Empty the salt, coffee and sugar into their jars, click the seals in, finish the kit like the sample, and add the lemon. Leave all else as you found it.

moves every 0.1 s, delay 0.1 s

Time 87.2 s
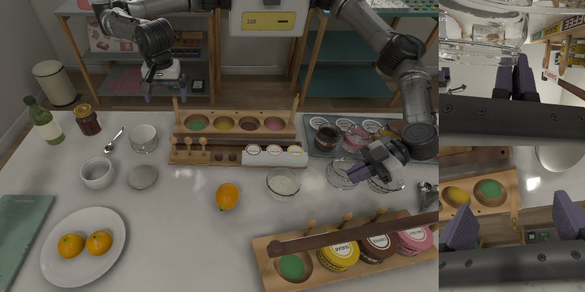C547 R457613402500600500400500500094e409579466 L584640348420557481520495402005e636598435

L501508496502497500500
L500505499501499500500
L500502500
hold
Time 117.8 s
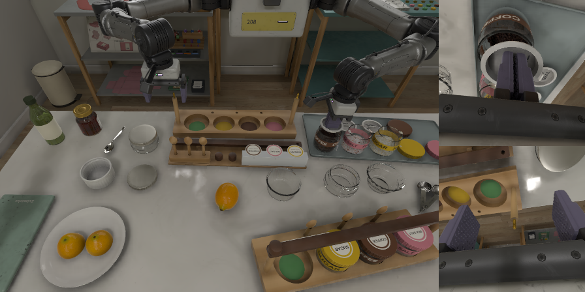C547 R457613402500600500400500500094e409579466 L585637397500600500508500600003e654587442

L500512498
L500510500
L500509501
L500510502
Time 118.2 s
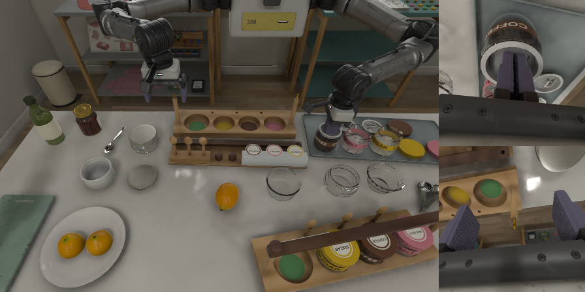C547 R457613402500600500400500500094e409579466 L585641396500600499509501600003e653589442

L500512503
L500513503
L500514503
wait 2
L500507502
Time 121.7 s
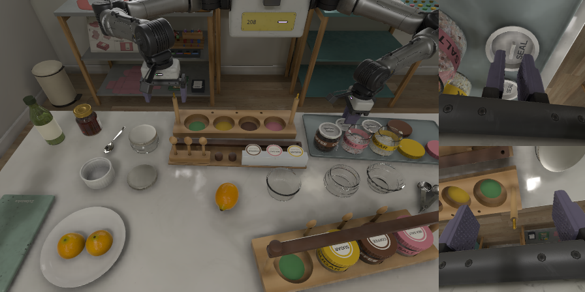C547 R457613402500600500400500500094e409579466 L610651419500600501508499600019e677590464

L500514500
L500506500
hold
hold
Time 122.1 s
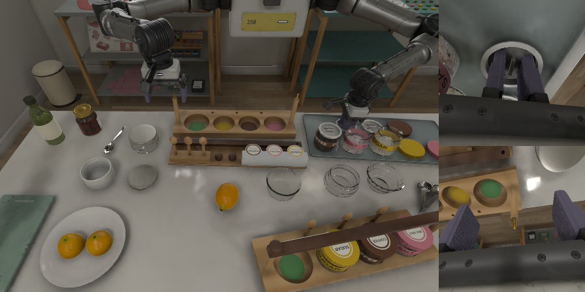C547 R457613402500600500400500500094e409579466 L610657419500600500508500600019e676593464

L500500500500500500481
hold
hold
hold
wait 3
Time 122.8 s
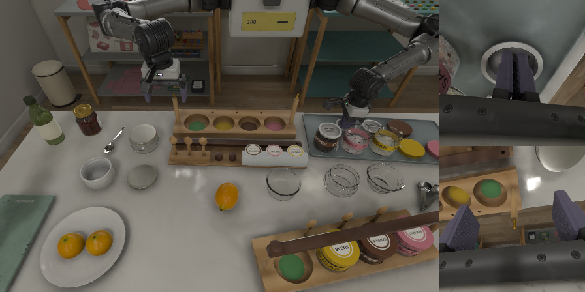C547 R457613402500600500400500500094e409579466 L610657419500600500508500600004e676593464

hold
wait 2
L500493500
L500484500
L501471498
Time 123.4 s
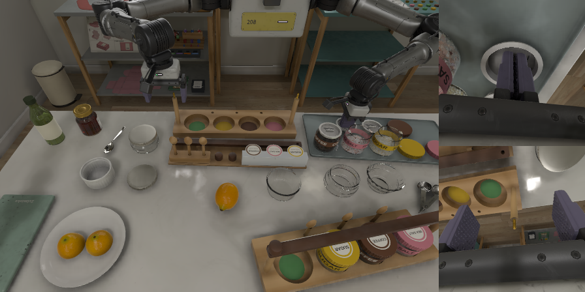C547 R457613402500600500400500500094e409579466 L610655419500600500508500600003e676593464

L500462496
L499459489
L498462481e493482489
L498474474
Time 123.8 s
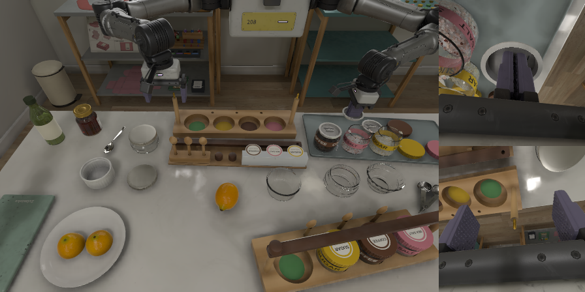C547 R457613402500600500400500500094e409579466 L610639415500600500508500600003e676587463

L498486472
L498497477
L499502485
L500503493
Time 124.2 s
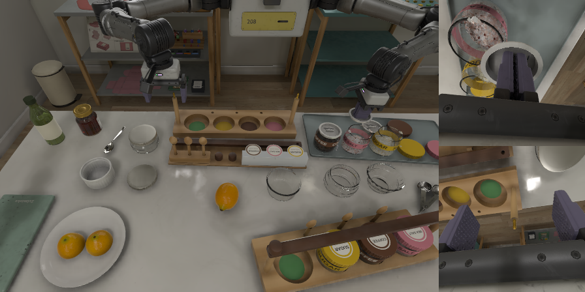C547 R457613402500600500400500500094e409579466 L609634405500600501508499600003e672584457

hold
hold
hold
L499502493
L498505485
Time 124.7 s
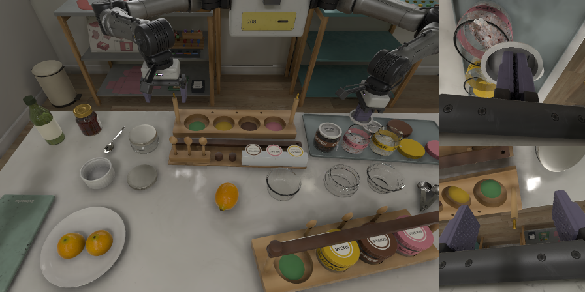C547 R457613402500600500400500500094e409579466 L609634404500600500508500600003e671584457

L497507480499500500500
L497509480
L498511486
L499512493
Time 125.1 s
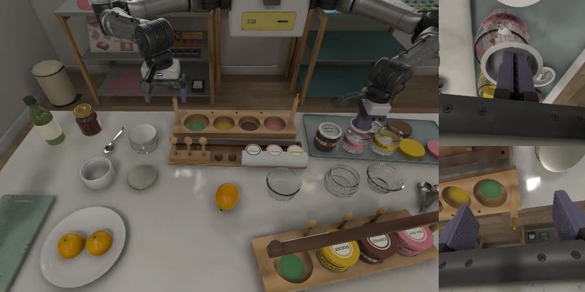C547 R457613402500600500400500500094e409579466 L608637396500600500508500600003e667586453

L500511498
L500510500
L500509502
L500511502
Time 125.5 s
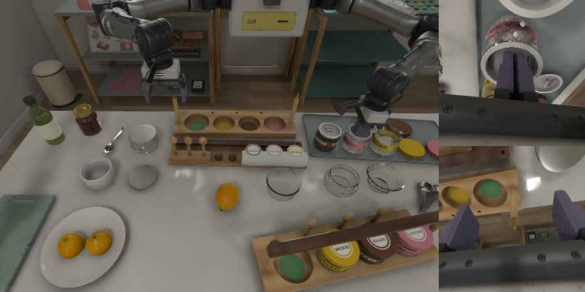C547 R457613402500600500400500500094e409579466 L608641394500600499508501600003e666588452

L500513503
L500515504
L500516504
hold
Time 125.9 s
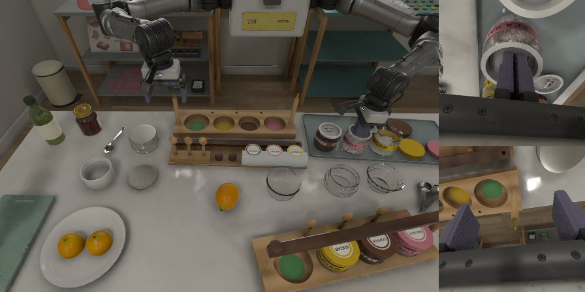C547 R458613401500600500400500500094e409579466 L608642394500600499508501600003e666588452

hold
hold
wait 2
L499508502
L499502501501500500513
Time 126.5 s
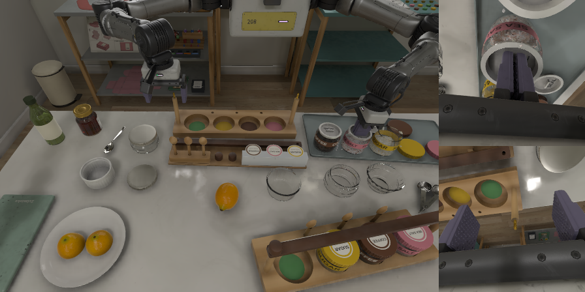C547 R458613401500600500400500500094e409579466 L608642394500600499508501600003e666588452

L499501501
hold
hold
hold
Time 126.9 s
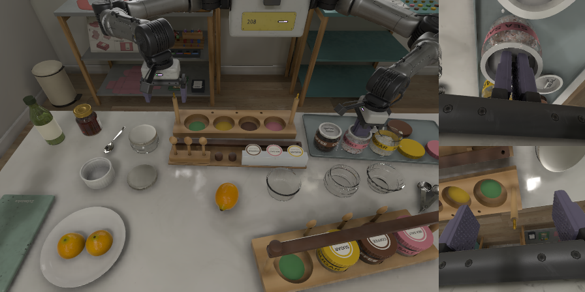C547 R457613402500600500400500500094e409579466 L608642394500600499508501600010e666588452

hold
hold
hold
L500500500
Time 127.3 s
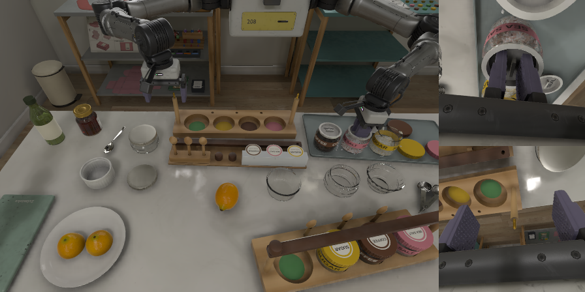C547 R457613402500600500400500500094e409579466 L608642394500600500508500600016e666588452

hold
hold
hold
L500499500
L500495500e500494499
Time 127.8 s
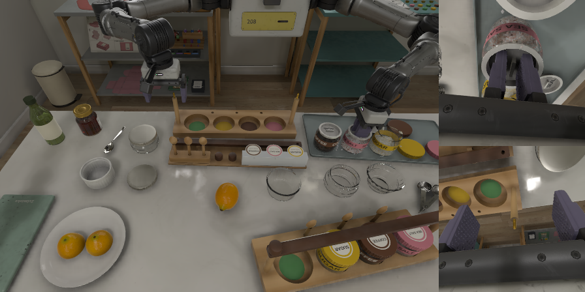C547 R457613402500600500400500500094e409579466 L608642394500600500508500600016e666588452

L500491501500498500500
L502488502500493500500
L503486503500486500503
L505486505500476500500
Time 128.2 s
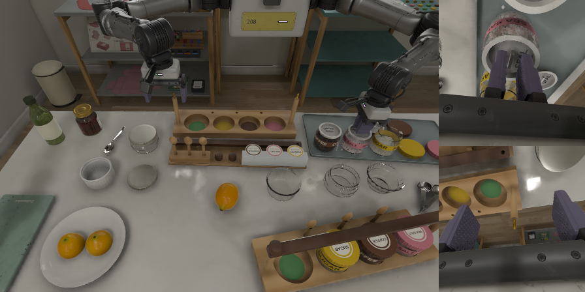C547 R457613402500600500400500500094e409579466 L608638395500600500501500600016e666586452

L507488508500467500500
L509493511501458500500
L510497512500451500500e511498511
L511499512500448500500e511499512
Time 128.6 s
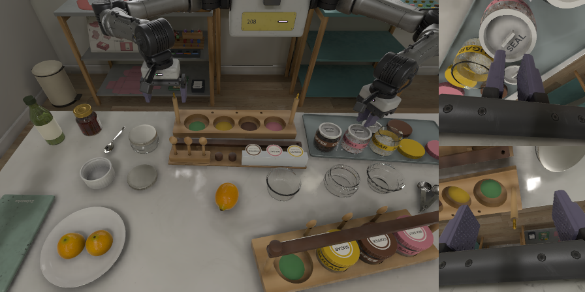C547 R457613402500600500400500500094e409579466 L611633399500600500449500586019e670585455

L511500512500447500500e511499512
L511501512500447501500e511501513
L511500513500446501500e511501513
L511499513501446500500e510499512
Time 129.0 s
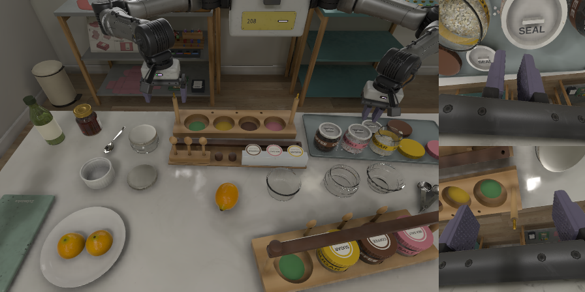C547 R457613402500600500400500500094e409578467 L616633404500600499403500524019e674585460

L511500513501447500500e510501513
L511499512500447500500e510501514
L511500512500447500500e510500514
L511500513500447500500e509499513
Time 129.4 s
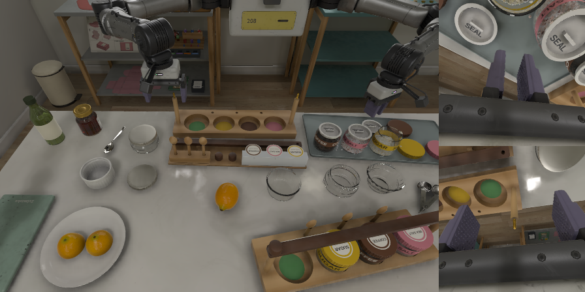C547 R457613402500600500400500500094e409578466 L621633410500600500415500447019e679585466

L511500512500448500500e509498513
L509500511500455500500
L507500509500464500500
L505500506500474501500
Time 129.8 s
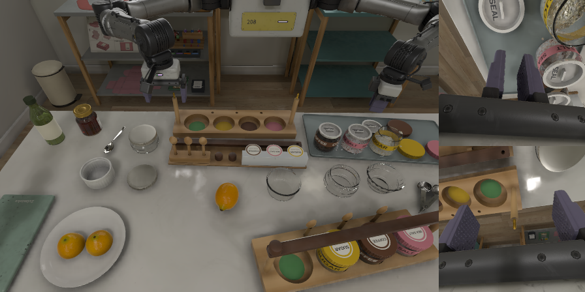C547 R457613402500600500400500500094e409579466 L625633415500600499471499404019e683584472

L503500503500483501500
L501500502501492500500
hold
L500500500500500500500
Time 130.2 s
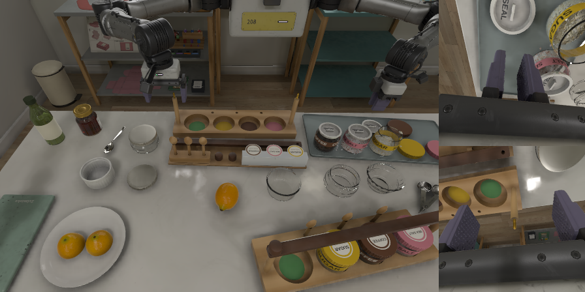C547 R457613402500600500400500500094e409579466 L626633416500600500492500400019e684584474

hold
hold
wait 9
L506508500
L513519500
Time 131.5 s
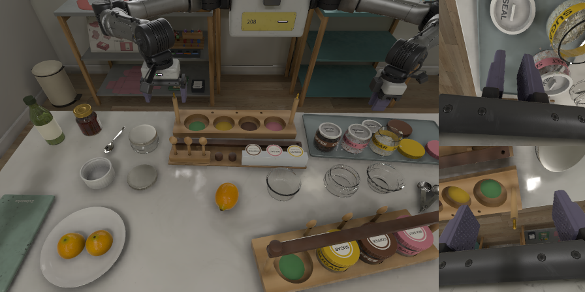C547 R457613402500600500400500500094e409579466 L626633416500600500492500400019e684584474

L516532501500500499500
L515539501
L509540501
L505535500
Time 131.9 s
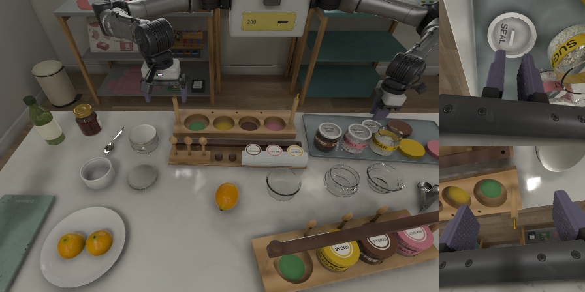C547 R457613402500600500400500500094e409579466 L632645416500600500492500400019e685588477

L502524500
L500514500
L500506500
hold
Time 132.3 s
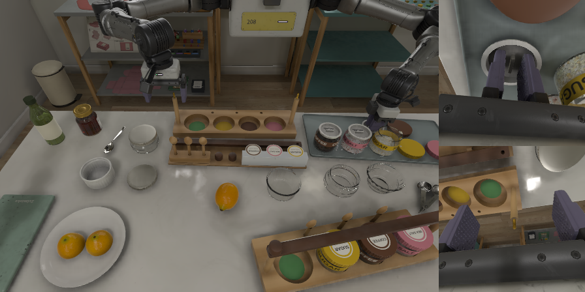C547 R457613402500600500400500500094e409579466 L633656417500600500492500400019e685592477

hold
L500499500500500500481
hold
hold
hold
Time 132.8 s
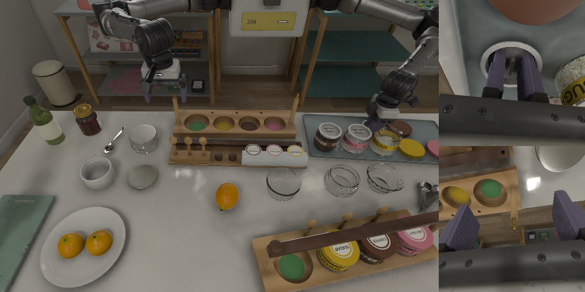C547 R457613402500600500400500500094e409579466 L633657417500600500492500400019e685592478

hold
hold
hold
hold
L500493500e500495499
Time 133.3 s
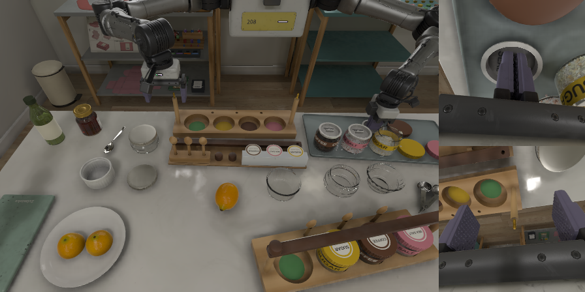C547 R457613402500600500400500500094e409579466 L633657417500600500492500400003e685592478

L500484500e501492500
L500472499e502489501
L499463497e502486500
L499459489e499487495
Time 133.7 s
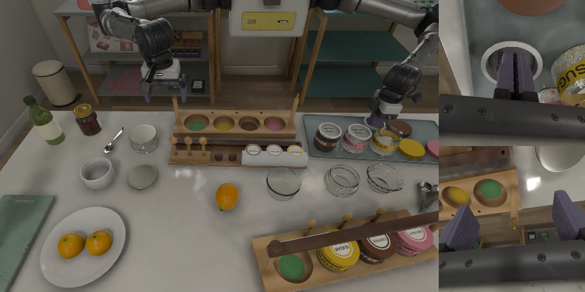C547 R457613402500600500400500500094e409579466 L633650416500600500492500400003e685589478

L498462480
L497474473
L497486471
L497496477
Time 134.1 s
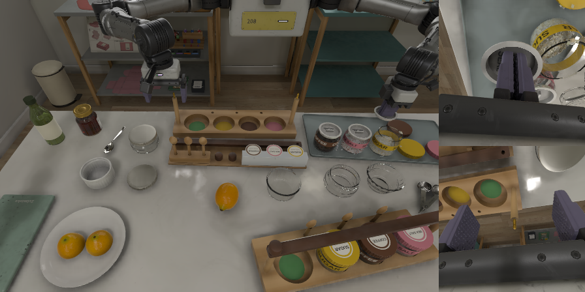C547 R457613402500600500400500500094e409579466 L633635409500600500492500400003e683585473

L498502485
L500503493
hold
hold
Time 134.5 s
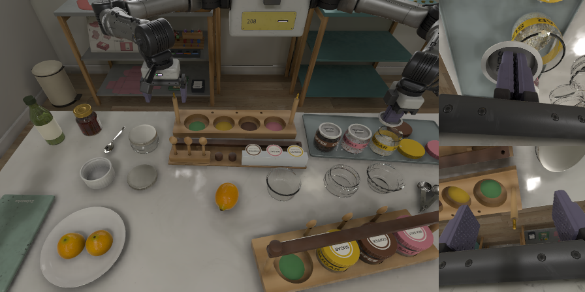C547 R457613402500600500400500500094e409579466 L632634402500600500492500400003e680585468

L500502493
L499504485
L498507480
L498509480
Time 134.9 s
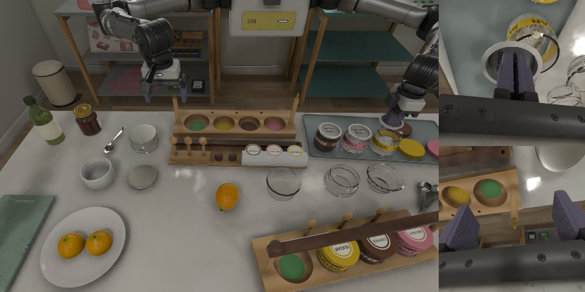C547 R457613402500600500400500500094e409579466 L632635399500600500492500400003e678586466

L499511487
L500512494
L500511498
L500509500
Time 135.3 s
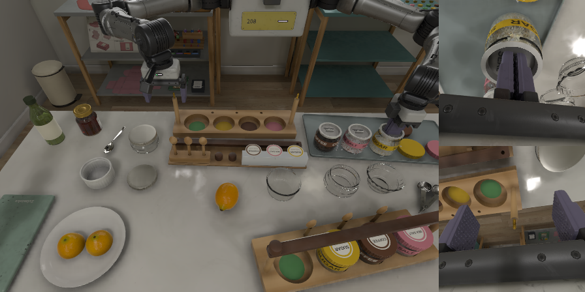C547 R457613402500600500400500500094e409579466 L631639393501600500492500400003e675588462

L500509501
L500511502e501500501
L500513503
L500515504
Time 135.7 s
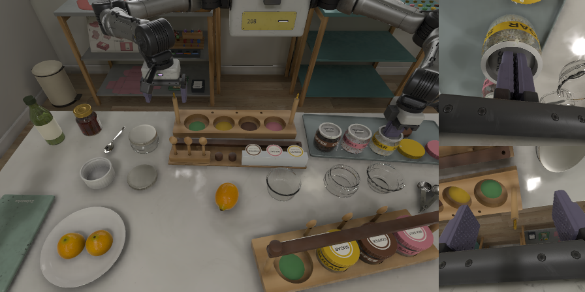C547 R458613401500600500400500500094e409579466 L631641392500600499492499400003e675588462

L500514503501500500500
hold
hold
hold
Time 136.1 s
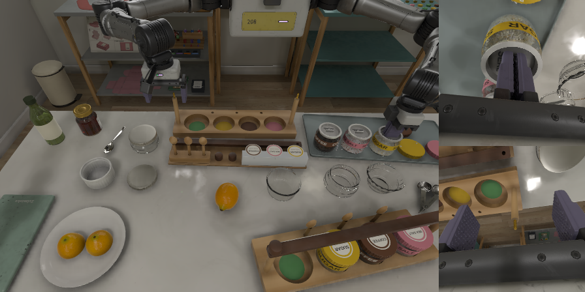C547 R458613401500600500400500500094e409579466 L631641392500600499491499400003e675588462

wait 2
L500508502
L500502501501500500513
L501501501
hold
L500500501
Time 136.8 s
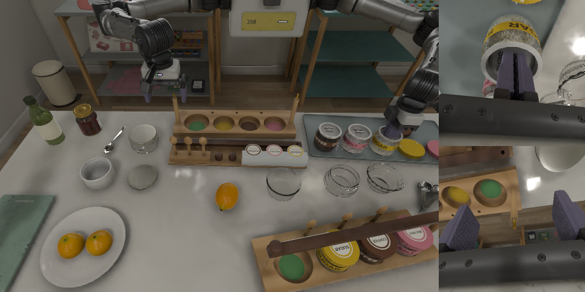C547 R457613402500600500400500500094e409579466 L631641392500600500491500400003e675588461

hold
L500500500
hold
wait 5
L500495501
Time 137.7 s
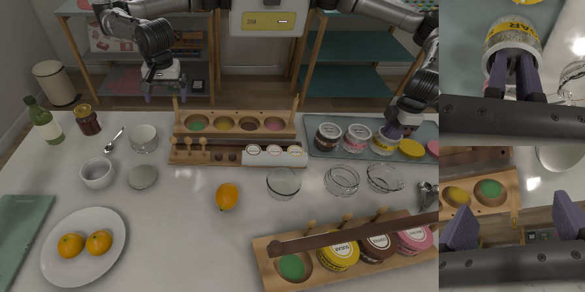C547 R457613402500600500400500500094e409579466 L631641392500600500491500400016e675588461

L501489502
L506485507
L512487514500499500540
L521494525500499500540
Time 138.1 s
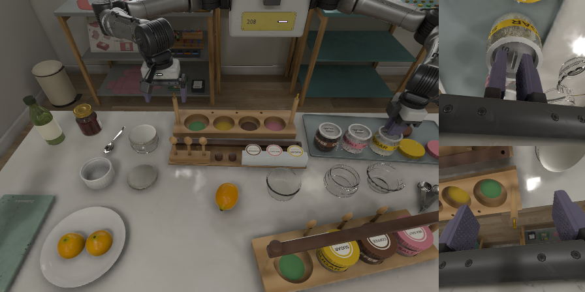C547 R457613402500600500400500500094e409579466 L632637394500600500491500400016e676587463

L527503534500499500540
L529509537500499500540
L528511535500499500540
L521508527500499500540
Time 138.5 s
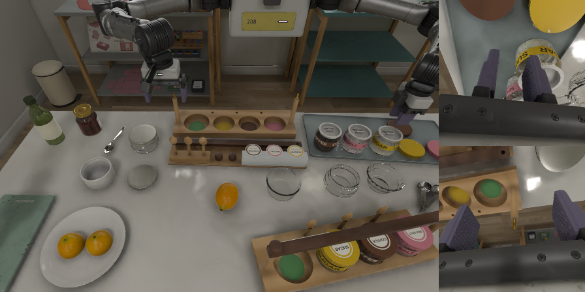C547 R457613402500600500400500500094e409579466 L643637407500600500493500400036e685585477

L514505518501499500540
L506502508501500500536
hold
L500501499500500500500
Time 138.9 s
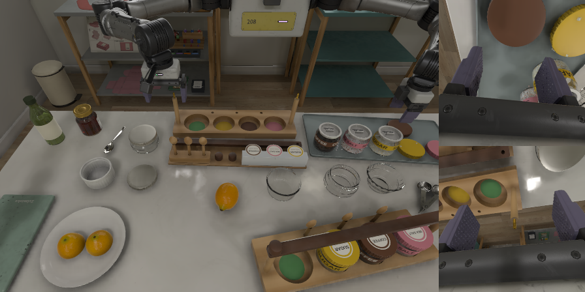C547 R457613402500600500400500500094e409579466 L649640415500600500494500400072e690585486

hold
L500500500
hold
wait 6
L501501500500497500500
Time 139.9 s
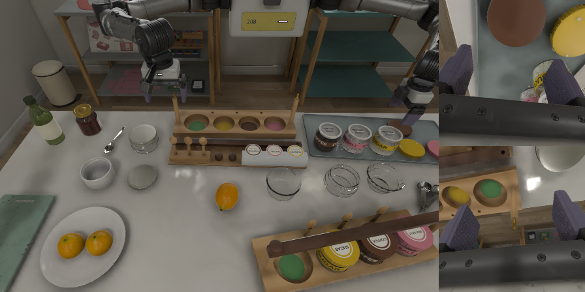C547 R457613402500600500400500500094e409579466 L649640415500600500494500400090e690585486

L502503500500493500500
L504505500500488500500
L505506499500484500500
L506507499500482500500
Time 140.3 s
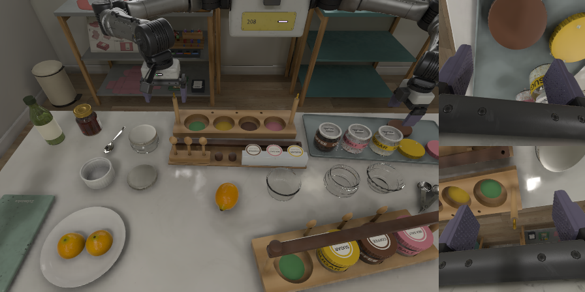C547 R457613402500600500400500500094e409579466 L650641415500600500504500400090e690585486

L505507499500481500500e500499500
L505508500500481500500e501498502
L505507500500482500500
L506507500500482500500
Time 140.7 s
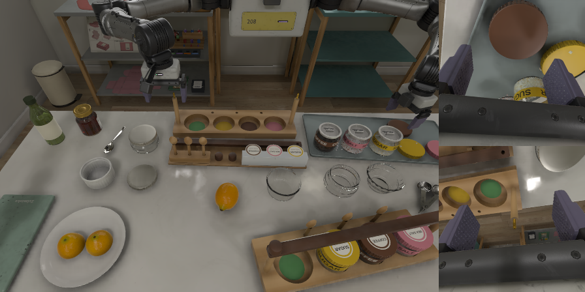C547 R457613402500600500400500500094e409579466 L653644415500600500532500405090e690585487

L506507499500481500500
L505509499500482500500
L504510499500484499500
L503513500500488499500
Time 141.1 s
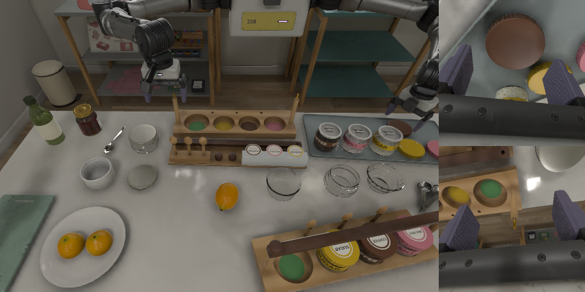C547 R457613402500600500400500500094e409579466 L655648415500600500557500418090e690586487

L502516500500493500500
L501515500
L501511500499499500500
hold
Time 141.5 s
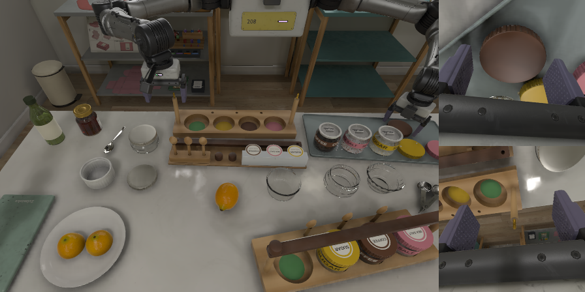C547 R457613402500600500400500500094e409579466 L656654415500600500566500425090e689588487

L500502501500500500500
L500500500
L500500500500500500460
L500500500500500500460
L500500500500500500460
